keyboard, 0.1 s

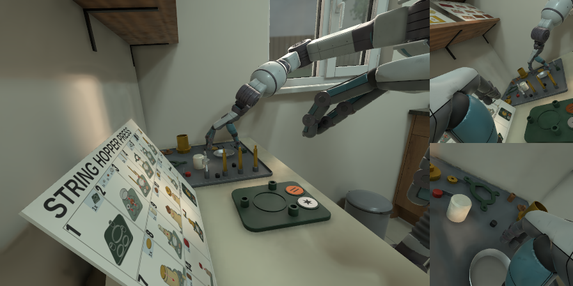R 20 290 861, 0 100 1, -98 0 21, 114, tips 22 -9 153, 34 125 155, 9 125 154. L 198 110 251, -27 90 35, 54 45 -71, 119, tips 21 14 152, 30 -130 154, 6 -130 154. Base. Camera 344, -2 30 95, 100 7 0

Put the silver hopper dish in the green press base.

R> f1
